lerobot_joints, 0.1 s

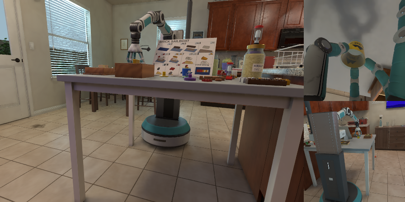R joints 8 66 54 -5 66 39, 732 -114 913, -12 -7 -99, 71 -70 -4, 41, tips 0 -29 147, 102 -33 138, 16 22 146, -17 24 147, -104 -34 136. Torso joints 759. Base. Camera 1832 358 888, -94 -28 -21, -29 96 3
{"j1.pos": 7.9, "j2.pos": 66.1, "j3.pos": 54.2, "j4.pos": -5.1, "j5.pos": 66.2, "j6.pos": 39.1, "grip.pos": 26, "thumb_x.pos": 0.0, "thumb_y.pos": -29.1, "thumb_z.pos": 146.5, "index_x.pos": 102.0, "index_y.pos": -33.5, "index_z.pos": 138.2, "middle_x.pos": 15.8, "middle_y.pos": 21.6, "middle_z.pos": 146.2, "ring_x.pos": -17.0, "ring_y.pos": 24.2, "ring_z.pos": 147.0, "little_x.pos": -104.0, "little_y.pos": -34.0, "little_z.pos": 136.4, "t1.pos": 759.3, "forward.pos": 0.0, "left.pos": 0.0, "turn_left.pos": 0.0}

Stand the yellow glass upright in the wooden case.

{"j1.pos": 9.7, "j2.pos": 61.9, "j3.pos": 57.0, "j4.pos": -5.2, "j5.pos": 66.9, "j6.pos": 28.7, "grip.pos": 17, "thumb_x.pos": 0.0, "thumb_y.pos": -19.6, "thumb_z.pos": 142.9, "index_x.pos": 97.0, "index_y.pos": -31.5, "index_z.pos": 141.2, "middle_x.pos": 12.1, "middle_y.pos": 16.0, "middle_z.pos": 143.8, "ring_x.pos": -11.4, "ring_y.pos": 15.4, "ring_z.pos": 144.0, "little_x.pos": -98.0, "little_y.pos": -32.0, "little_z.pos": 140.4, "t1.pos": 759.3, "forward.pos": 0.2, "left.pos": 0.1, "turn_left.pos": 0.0}
